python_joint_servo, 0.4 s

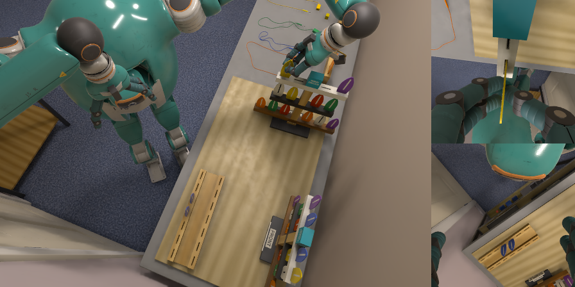R joints 123 45 -60 118 124 -97 4, 263 -16 380, 0 0 -100, -19 98 0, 126, tips 0 -75 146, 12 74 147, -12 74 147. L joints 87 111 -69 98 -50 110 -27, 288 452 321, -33 -30 -89, 74 -67 -5, 0, tips 0 8 146, 12 -6 147, -12 -8 147. Torso joints 469. Base. Camera 664 57 985, -34 15 -93, 41 91 -1
right.servo_j([2.150, 0.789, -1.050, 2.052, 2.166, -1.690, 0.075])
right.gripper.move(0.126)
right.move_thumb(0.000, -0.075, 0.146)
right.move_index(0.012, 0.074, 0.147)
right.move_middle(-0.012, 0.074, 0.147)
left.servo_j([1.510, 1.937, -1.196, 1.711, -0.864, 1.919, -0.473])
left.gripper.move(0.000)
left.move_thumb(0.000, 0.008, 0.146)
left.move_index(0.012, -0.006, 0.147)
left.move_middle(-0.012, -0.008, 0.147)
torso.move(0.469)
base.move(0.000, 0.000, 0.000)

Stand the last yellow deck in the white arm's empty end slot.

right.servo_j([2.150, 0.790, -1.049, 2.054, 2.167, -1.690, 0.076])
left.servo_j([1.535, 1.986, -1.159, 1.777, -0.900, 1.888, -0.449])
left.gripper.move(0.014)
left.move_thumb(0.000, 0.018, 0.145)
left.move_index(0.012, -0.017, 0.147)
left.move_middle(-0.012, -0.017, 0.146)
